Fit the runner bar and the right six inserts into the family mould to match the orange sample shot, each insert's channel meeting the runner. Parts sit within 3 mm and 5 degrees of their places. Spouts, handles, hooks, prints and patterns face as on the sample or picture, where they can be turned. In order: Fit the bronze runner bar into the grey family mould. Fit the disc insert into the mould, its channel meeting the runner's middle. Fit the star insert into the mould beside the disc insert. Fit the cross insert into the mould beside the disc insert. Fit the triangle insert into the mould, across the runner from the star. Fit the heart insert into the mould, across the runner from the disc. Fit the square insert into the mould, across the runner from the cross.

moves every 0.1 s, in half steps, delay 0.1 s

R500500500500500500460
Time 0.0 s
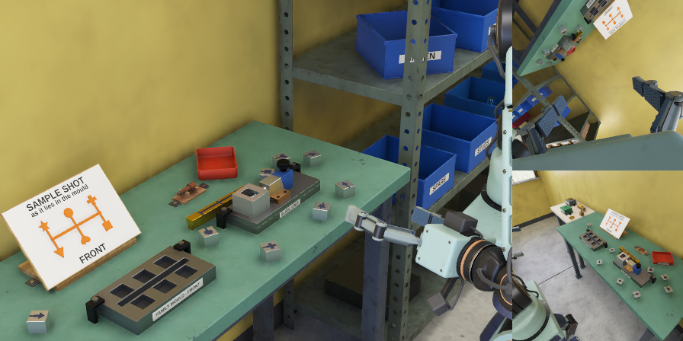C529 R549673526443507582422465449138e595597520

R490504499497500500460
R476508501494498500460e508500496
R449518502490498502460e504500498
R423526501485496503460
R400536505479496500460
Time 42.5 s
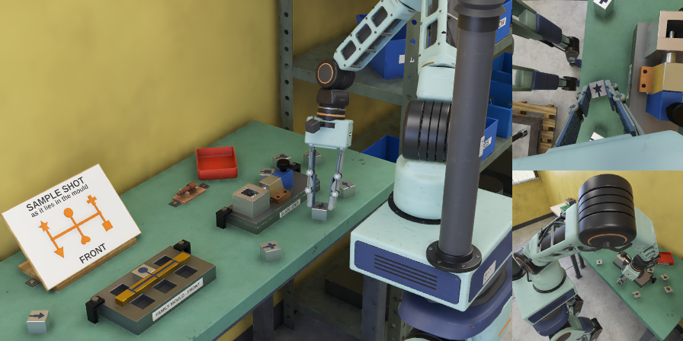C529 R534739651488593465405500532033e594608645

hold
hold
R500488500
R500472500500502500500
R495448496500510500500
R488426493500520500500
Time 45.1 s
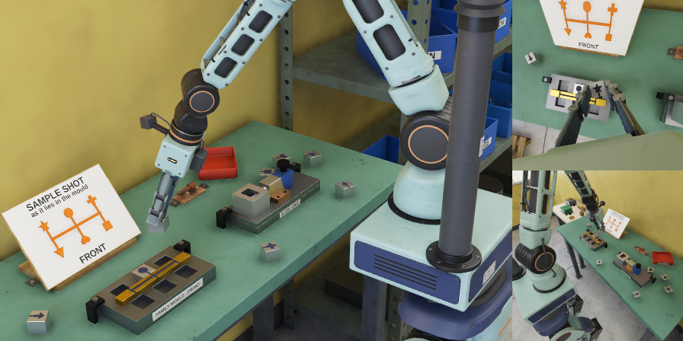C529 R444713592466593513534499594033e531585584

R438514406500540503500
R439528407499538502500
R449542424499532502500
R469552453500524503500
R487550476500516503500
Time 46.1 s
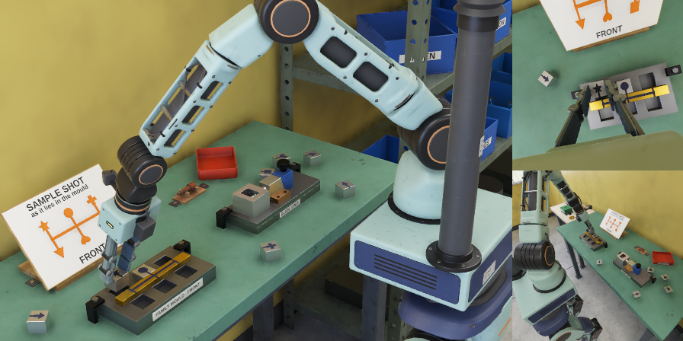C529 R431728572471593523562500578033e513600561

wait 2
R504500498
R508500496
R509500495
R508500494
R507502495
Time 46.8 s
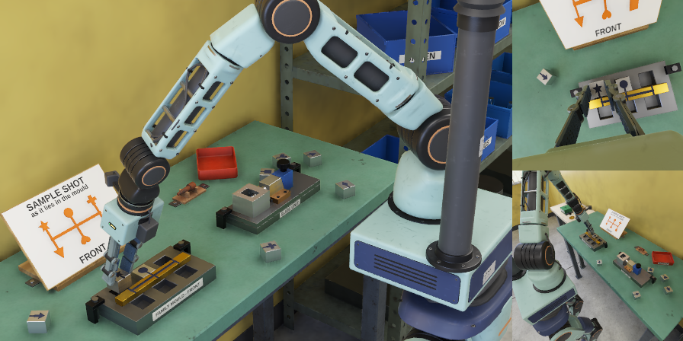C529 R432729571471593523562500578033e513600560

R505506497
R504508498
R503508500
R503508500
R501510498
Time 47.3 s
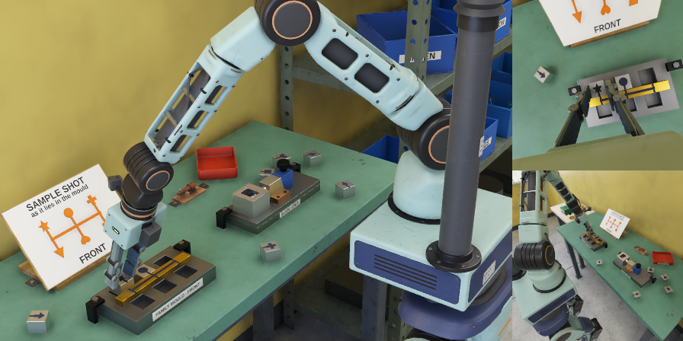C529 R433731571471593524562500578033e513601559

R501512498
R501514498
R501510498
R503508500
R503508500
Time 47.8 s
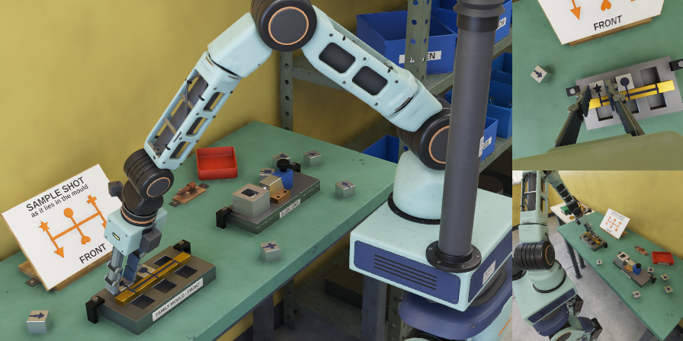C529 R433734571470593524562500578033e511603558

hold
hold
hold
R501500498498500499517
hold
hold
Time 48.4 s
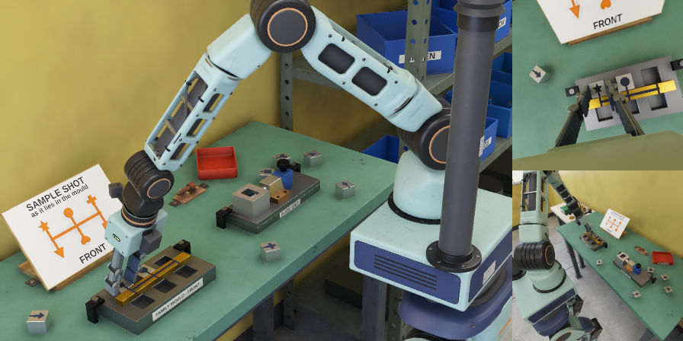C529 R433734571471593523562500578039e511603558

R502500501
hold
hold
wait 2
R500488500
R502474501500504500500
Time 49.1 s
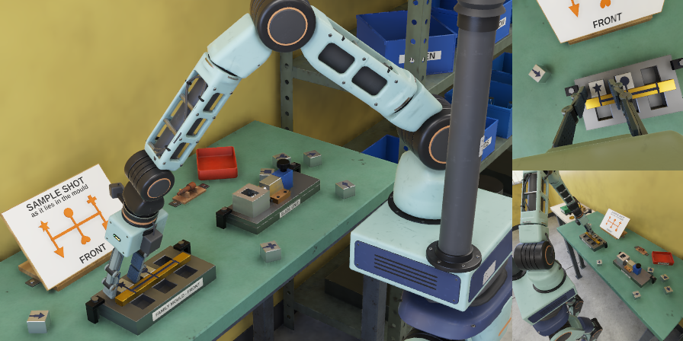C529 R433734571471593523562500578050e511602559

R518460510500518500500
R537454518500534500500
R558464528501548498500
R571478536501558498500
R572490539503562500500
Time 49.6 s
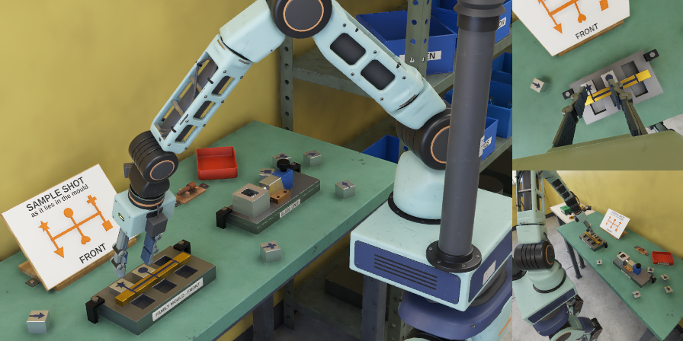C529 R445724577481593531585500552050e519595556

R573494540502566501500
R570498538500566500500
R567498538500566497500
R566498537501566498500
R566500537501568498500
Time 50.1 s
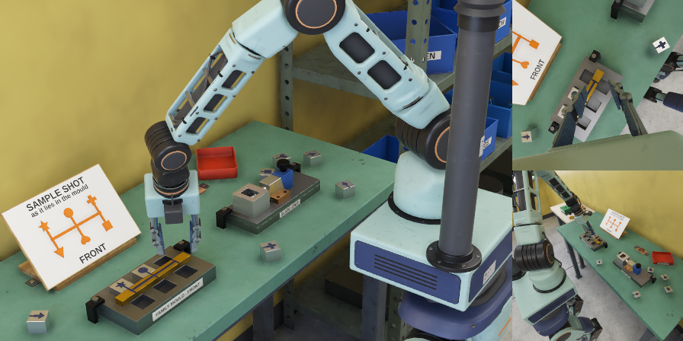C529 R464723587503593537600501491050e522594554

R567500538501568498500
R566502540501566498500
R567502538500564500500e497496526
R570502541500566500500
R571504544500564500500
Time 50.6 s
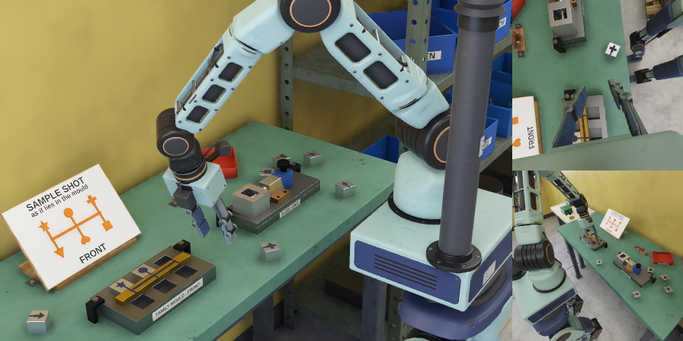C529 R481723597522593529579500438050e521593559

R573510543501562498500
R569514539500554497500
R560518532498542499500
R540518521500528500500
R522516511500516500500
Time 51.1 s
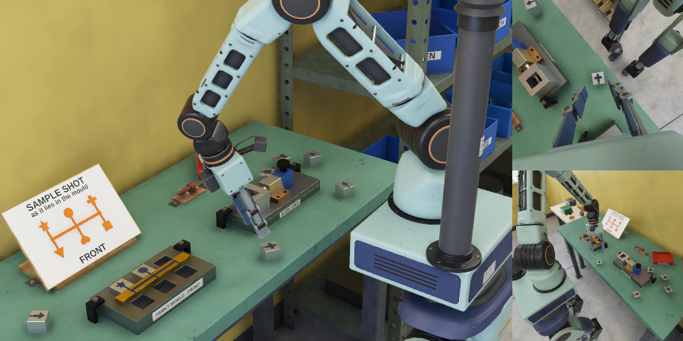C529 R499727608534593514539500408050e519593566

R507510504501506498500
R502504501501502498500
R500500500
hold
hold
hold
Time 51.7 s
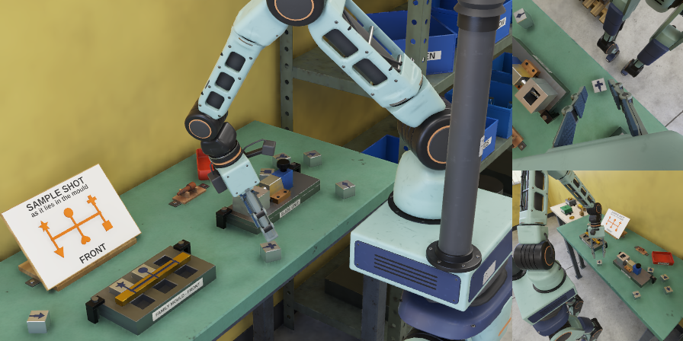C529 R501729608535593513534500406050e518594566

R500508497
R500516497500498500500
R504528498
R507536498500498503500
R510534501
R509526502
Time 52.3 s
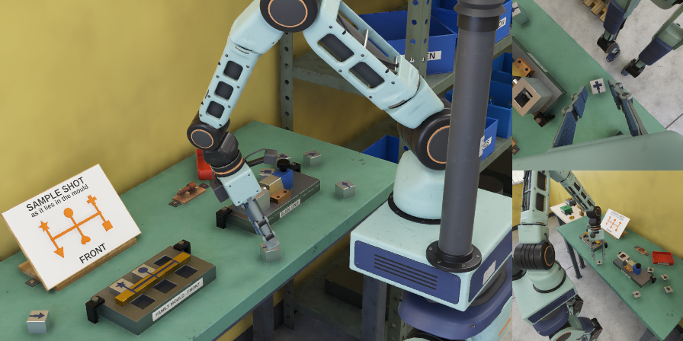C529 R502735608535593513536500407050e514598566

R507518504
R504510501
hold
R500502500
R500502500500500500472
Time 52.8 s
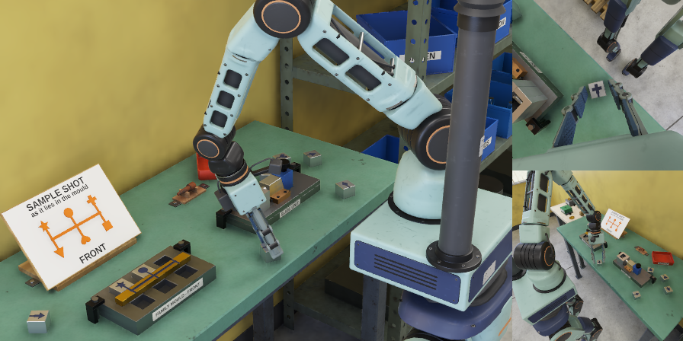C529 R503739608534593514536500407050e513599567

R500500500
hold
hold
hold
hold
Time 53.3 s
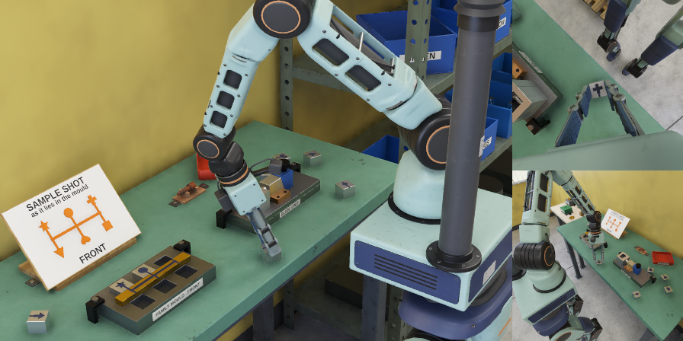C529 R503739608534593514536501407033e513599567

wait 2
R500488500
R500474500500496500500
R497454497500480500500
R490438497500462500500
R474434491500446500500
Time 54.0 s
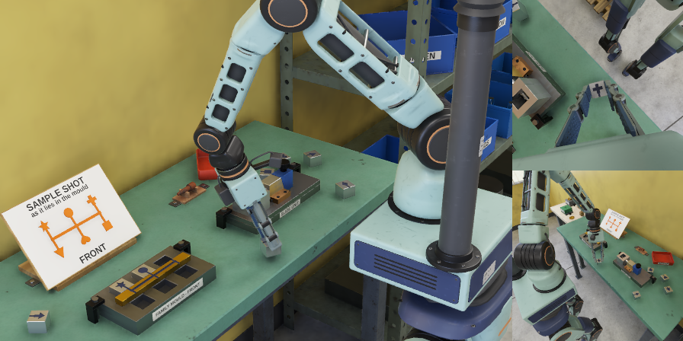C529 R503732608532593517545501411033e520593565

R459440487500438497500
R448460485501436498500
R439480485500436500500
R436490483500434500500
R436496486500434500500
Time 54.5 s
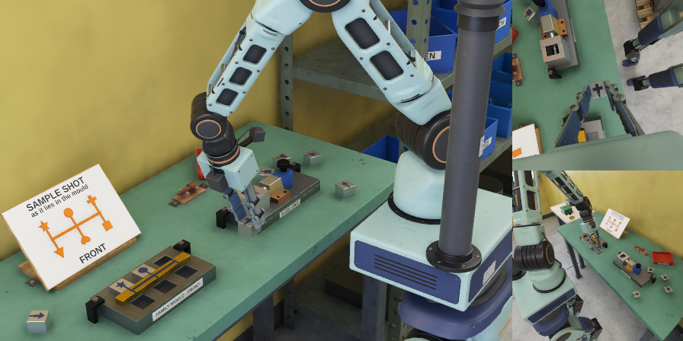C529 R490720604518593533588500452033e528587560

R438500484499436502500
R438498484499434502500
R439498485500434500500
R438498487500434500500
R437498489499434502500
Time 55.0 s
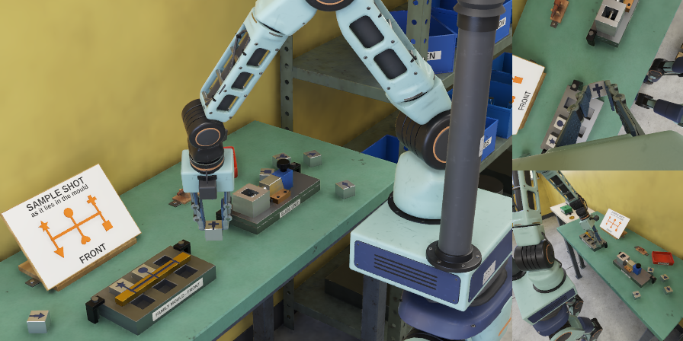C529 R471720600493593537598500519033e529587561

R435498487499434502500
R433502486500436500500
R432508487500440500500
R444518489499448502500
R461528493499458502500
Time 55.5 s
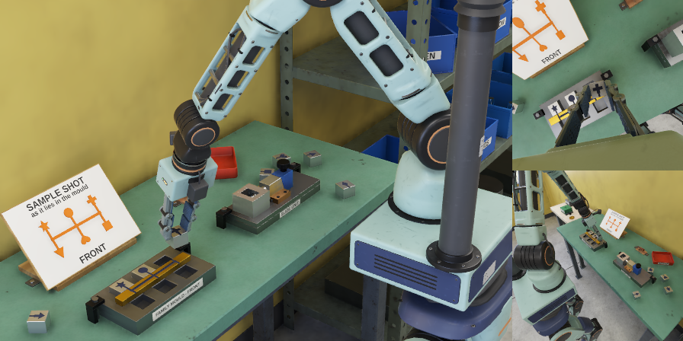C529 R454722597475593527574500567033e525588569

R480528496500474500500
R494522498500490500500
R500510500
hold
hold
